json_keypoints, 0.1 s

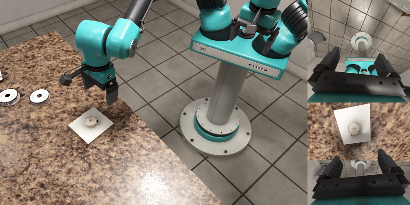R 822 -275 107, 10 -2 -99, -18 -98 0, 94. L 525 78 241, 0 0 -100, -18 -98 0, 94. Camera 1206 132 680, -57 -32 -76, -50 87 1
{"right": {"points": [809.3, -273.4, 226.5, 831.8, -219.6, 107.2, 811.8, -331.4, 107.1]}, "left": {"points": [524.5, 77.6, 360.6, 514.6, 21.4, 240.6, 534.6, 133.6, 240.5]}}

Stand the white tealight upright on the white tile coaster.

{"done": true}
